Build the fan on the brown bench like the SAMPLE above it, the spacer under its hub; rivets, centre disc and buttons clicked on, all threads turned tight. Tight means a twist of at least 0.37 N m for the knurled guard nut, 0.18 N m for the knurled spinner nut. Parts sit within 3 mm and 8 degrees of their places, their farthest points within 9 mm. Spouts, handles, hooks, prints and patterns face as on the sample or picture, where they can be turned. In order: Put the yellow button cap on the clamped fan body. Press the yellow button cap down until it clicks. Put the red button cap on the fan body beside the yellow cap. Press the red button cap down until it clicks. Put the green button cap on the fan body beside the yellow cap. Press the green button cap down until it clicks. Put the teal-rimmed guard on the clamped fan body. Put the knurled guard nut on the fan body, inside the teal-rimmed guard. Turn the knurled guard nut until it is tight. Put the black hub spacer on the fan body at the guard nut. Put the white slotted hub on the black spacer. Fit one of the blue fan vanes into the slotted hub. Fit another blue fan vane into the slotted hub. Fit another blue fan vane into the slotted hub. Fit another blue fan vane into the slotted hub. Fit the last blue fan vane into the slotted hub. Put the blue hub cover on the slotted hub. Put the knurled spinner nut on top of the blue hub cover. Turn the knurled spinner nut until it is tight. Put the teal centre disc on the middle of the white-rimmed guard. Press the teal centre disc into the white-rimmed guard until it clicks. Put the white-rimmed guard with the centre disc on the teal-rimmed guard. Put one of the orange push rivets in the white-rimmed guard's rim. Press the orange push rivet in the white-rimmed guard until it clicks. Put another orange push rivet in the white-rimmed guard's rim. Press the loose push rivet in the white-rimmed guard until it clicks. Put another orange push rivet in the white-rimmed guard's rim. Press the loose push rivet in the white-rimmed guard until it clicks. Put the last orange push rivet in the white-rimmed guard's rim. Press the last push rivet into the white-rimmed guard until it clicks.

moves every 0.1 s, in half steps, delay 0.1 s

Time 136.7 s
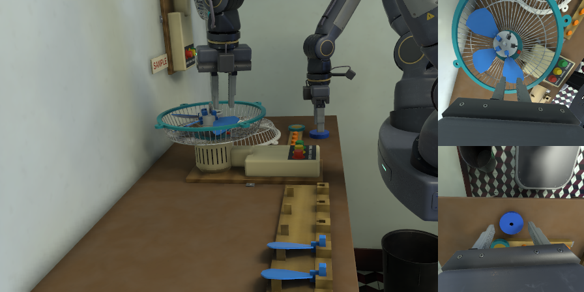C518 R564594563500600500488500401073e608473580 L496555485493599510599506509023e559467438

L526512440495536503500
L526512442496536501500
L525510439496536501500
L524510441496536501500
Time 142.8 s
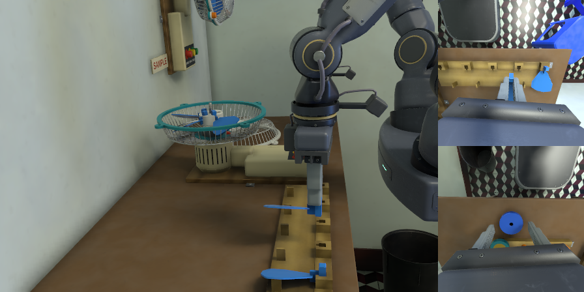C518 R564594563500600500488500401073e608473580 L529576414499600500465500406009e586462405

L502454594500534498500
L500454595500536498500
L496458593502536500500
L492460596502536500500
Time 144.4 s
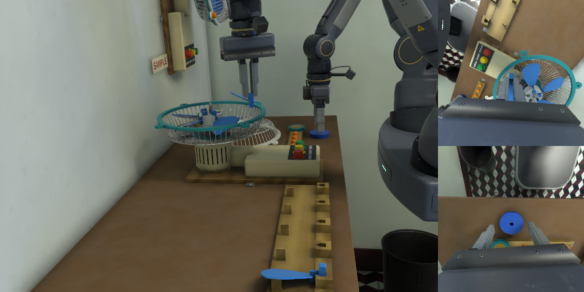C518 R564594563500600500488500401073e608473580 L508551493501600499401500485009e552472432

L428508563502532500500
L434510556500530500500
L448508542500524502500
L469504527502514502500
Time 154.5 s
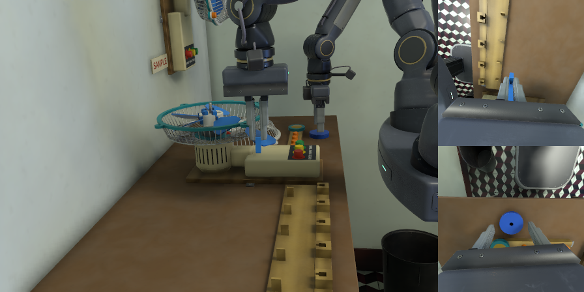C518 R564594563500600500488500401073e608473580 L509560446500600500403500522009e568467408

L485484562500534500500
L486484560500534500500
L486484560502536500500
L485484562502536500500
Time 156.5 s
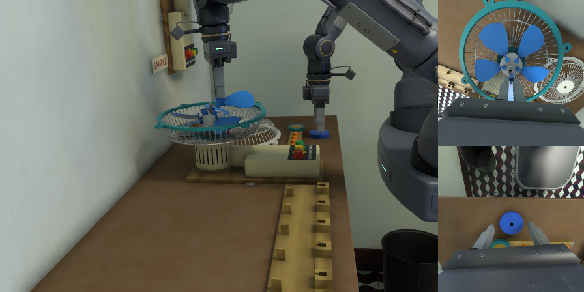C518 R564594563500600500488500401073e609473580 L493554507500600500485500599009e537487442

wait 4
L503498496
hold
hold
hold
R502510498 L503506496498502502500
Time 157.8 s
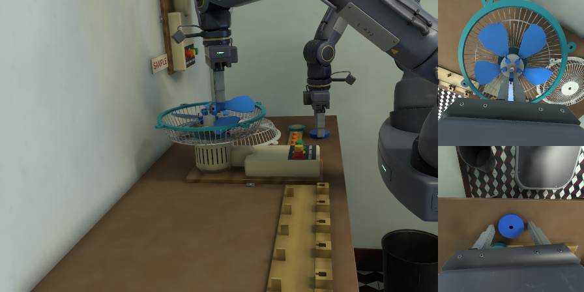C518 R564599563500600500489500401073e604476582 L493557506499600498487502599009e536487442

R500502498500500500478 L502528498
L502522498
R502498498 L500514498
L500506498
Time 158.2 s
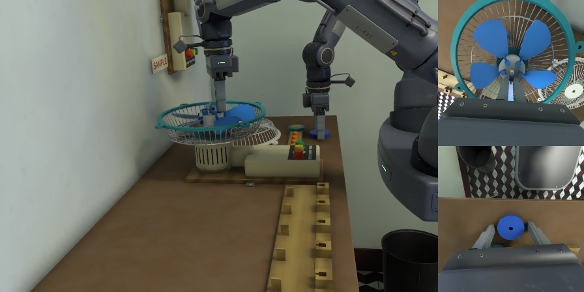C518 R564600563500600500489500401068e604476582 L493562506499600498487502599009e535489442

hold
hold
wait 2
L503502496500500500511
hold
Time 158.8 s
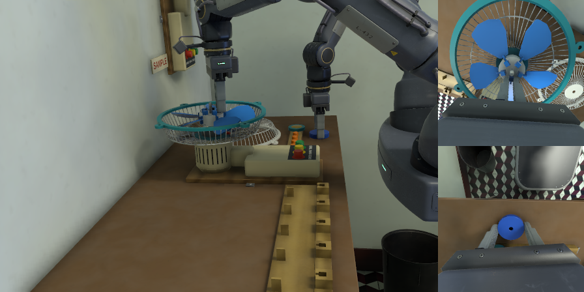C518 R564600563500600500489500401057e604476582 L493562506499600498487502599009e535488442

hold
L500500498
R500490498 L500488498
R500472498 L502472498
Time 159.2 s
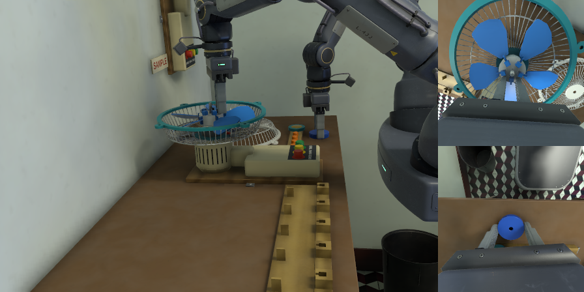C518 R564600563500600500489500401057e604476582 L493563506499600498487502599020e535489442

R488456490 L511464496500500500508
R468446474 L524468488
R448442461 L546480479
R435436452e483500493 L570492469502500500500
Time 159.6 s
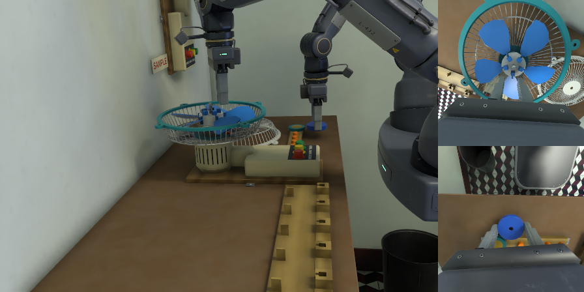C518 R560591560500600500489500401057e607473579 L496557505499600498487502599028e538486441

R430436448 L588504462
R430436448 L594510461
R428434447 L596518460500500498500
R427436449 L594524459
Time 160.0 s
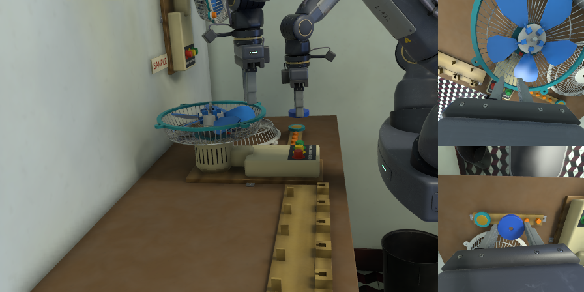C518 R543575548501600500489500401057e600473576 L516557497498600499487501599028e549475428

R429438449 L592530463
R428438447 L592538463500500498500e529484470
R427444443 L587542464502500498500e522488475
R425452443 L579542467e521488483
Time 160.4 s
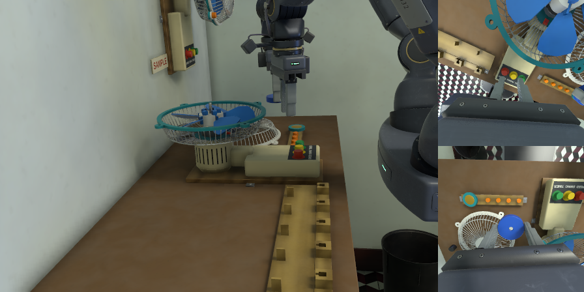C518 R527562537501600500489500401057e588476572 L536565489499600499487501599028e556470422

R421458440 L563538474
R422466436 L541530483
R420472434 L524518490
R420476434
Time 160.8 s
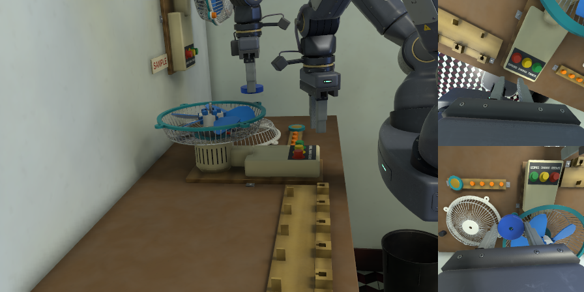C518 R509553523501600500489500401057e572481563 L547573484499600500487500599028e558469421

R420484434e425544439 L504500499
R421496438
R437506451
R457508464
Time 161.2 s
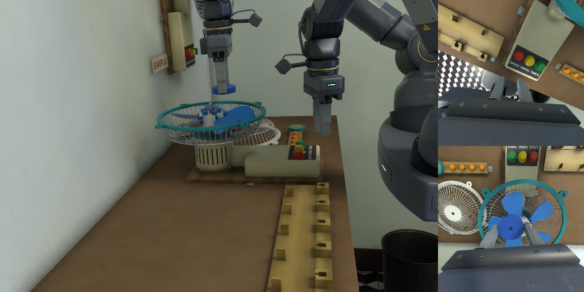C518 R494551511501600500489500401057e560489552 L548573484499600500487500599028e558469421

R475508482
hold
hold
R502498500
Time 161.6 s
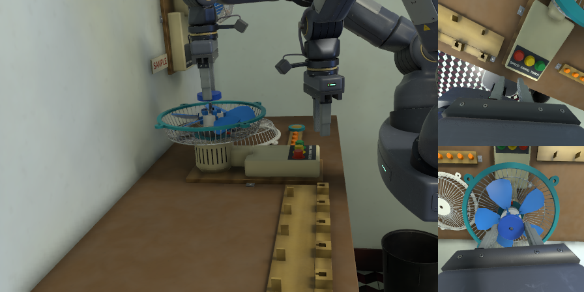C518 R487553505501600500489500401057e554493545 L548573484500600500487500599028e558469421

hold
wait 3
R504498501 L502500502
hold
hold
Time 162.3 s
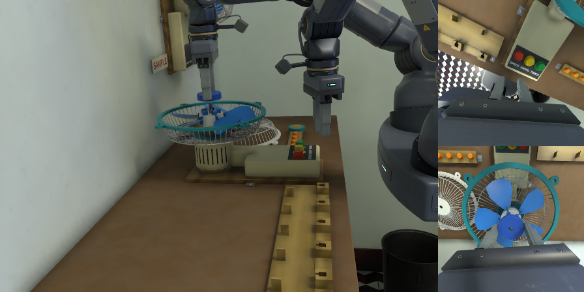C518 R487553505500600500489500401057e555493545 L548573484500600500487500599028e558469421

hold
R504504501
R504508501
R504510501
R502514500
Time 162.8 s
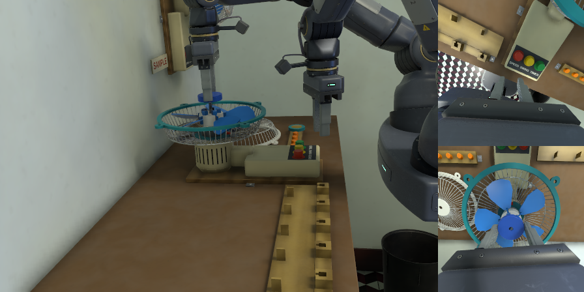C518 R487554506501600500489500401057e555493546 L548573484500600500487500599028e558469421

R502526500
R502536500
R502530500
R502516500
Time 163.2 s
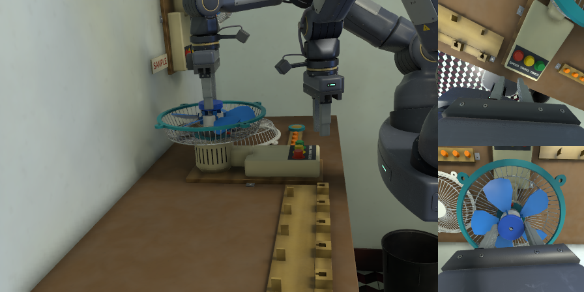C518 R487559506500600500489500401057e554495547 L548573484500600500487500599028e558469421

R502504500
hold
hold
R502502500500500500520
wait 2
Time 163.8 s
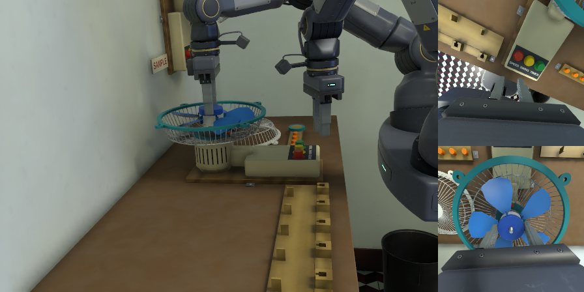C518 R487561506501600500489500401057e553495547 L548573484500600500487500599028e558469421

hold
hold
hold
R502486498
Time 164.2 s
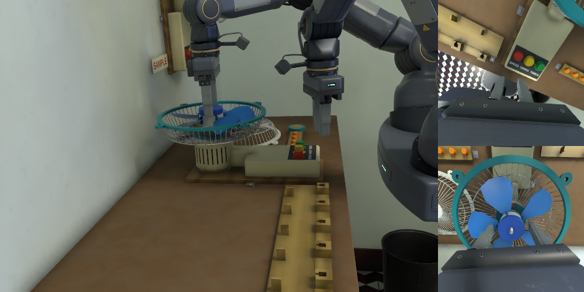C518 R487562506501600500489500401077e553495547 L548573484500600500487500599028e558469421

R502470500
R504456503500498502463
R507450505
R515462519500494500500e511490516
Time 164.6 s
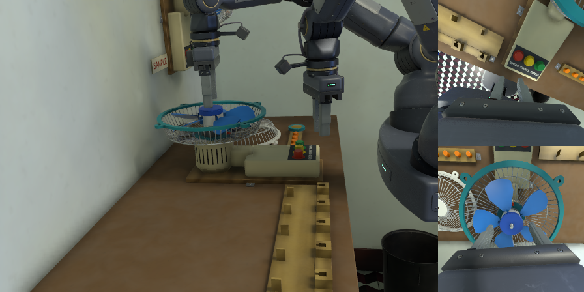C518 R488555506500600500490500401077e555493546 L548573484500600500487500599028e558469421

R530486540500486500500
R542508562500478500500
R554514576500472500500
R561518585500468500500
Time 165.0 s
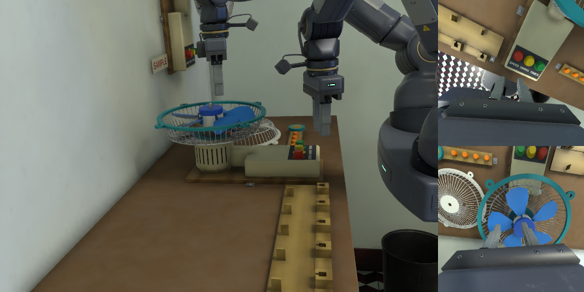C518 R495553516500600500502500400040e560489555 L548573484500600500487500599028e558469421

R561518585500468500500
R561518585500468498500e560488567
R562518588500468498500e562490563
R558520589500468500500e564490555
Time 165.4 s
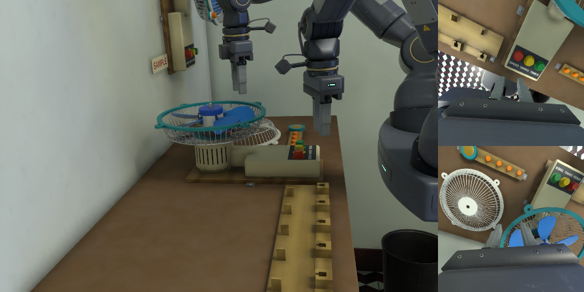C518 R508558535500600500527500404040e574485570 L548573484500600500487500599028e558469421

R554522586500470500500
R551526592500472498500
R545528593500474498500
R537532595500474500500
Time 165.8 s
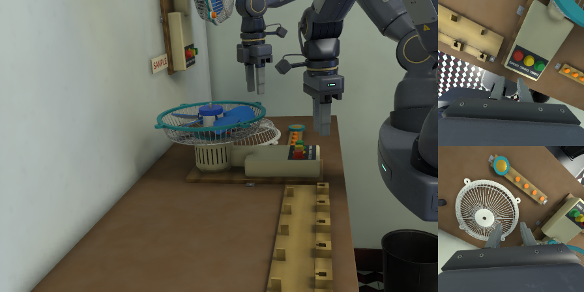C518 R519563556500600500548500412040e588482581 L548573484500600500487500599028e558469421

R529534594500478500500e537514535
R522538595502480500500e527522535
R515542594502482500500
R506544594500484500500
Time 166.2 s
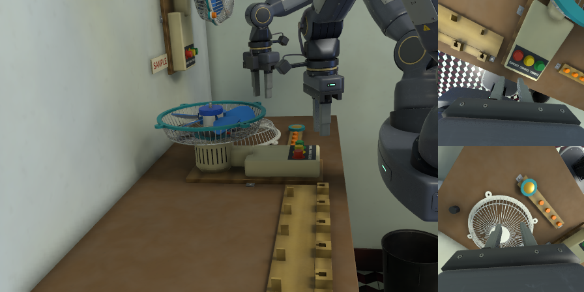C518 R525572577500600500562500422040e597485589 L548573484500600500487500599028e558469421

R496546597500486500500
R483542590502486500500
R469542588502486500500
R453540583502486500500
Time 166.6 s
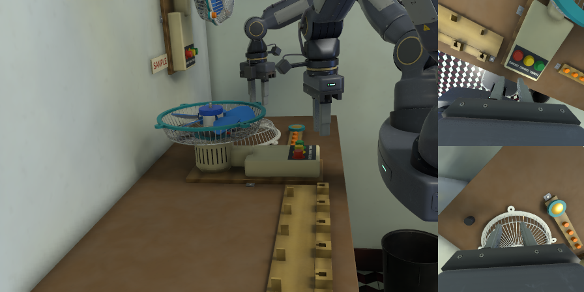C518 R522582598500600500571499429040e596493596 L548573484499600500487500599028e558469421

R439536573502486500500e446576519
R428532563502486502500
R425526550500488502500
R432520539502490500500
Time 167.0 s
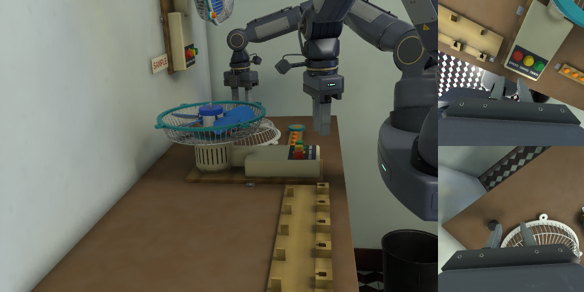C518 R506591615500600499578499438040e580513599 L548573484499600500487500599028e558469421

R451512524502494500500
R472504511
R489500502
R498496500
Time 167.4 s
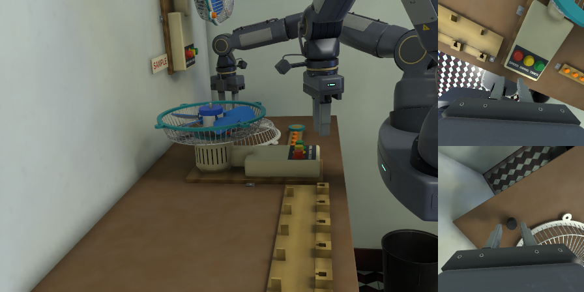C518 R499593619500600499580499440040e573520596 L548573484499600500487500599028e558469421

hold
hold
R501498496
hold
R499496496
